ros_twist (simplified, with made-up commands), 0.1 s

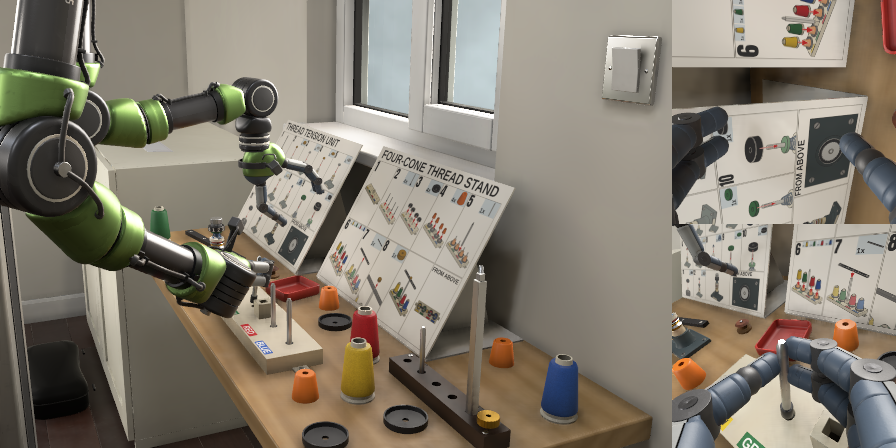R 317 75 102, 67 69 -28, 69 -71 -13, 2, tips 0 -10 144, 12 8 146, -12 8 146. L 462 300 152, 64 0 -76, -76 0 -64, 81, tips 0 50 146, 12 -48 147, -12 -48 147. Base. Camera 28 -1095 513, 33 90 -27, 94 -34 1

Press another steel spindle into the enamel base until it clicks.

right_twist: {linear: {x: 0.005, y: 0.007, z: -0.022}, angular: {x: 0.00, y: 0.00, z: 0.00}}
right_gripper: {position: 0.000}
right_thumb: {thumb_x: 0.000, thumb_y: 0.000, thumb_z: 0.000}
right_index: {index_x: 0.000, index_y: 0.000, index_z: 0.000}
right_middle: {middle_x: 0.000, middle_y: 0.000, middle_z: 0.000}
left_twist: {linear: {x: 0.000, y: 0.000, z: 0.000}, angular: {x: 0.00, y: 0.00, z: 0.00}}
left_gripper: {position: 0.081}
left_thumb: {thumb_x: 0.000, thumb_y: 0.000, thumb_z: 0.000}
left_index: {index_x: 0.000, index_y: 0.000, index_z: 0.000}
left_middle: {middle_x: 0.000, middle_y: 0.000, middle_z: 0.000}
cmd_vel: {linear: {x: 0.000, y: 0.000}, angular: {z: 0.00}}
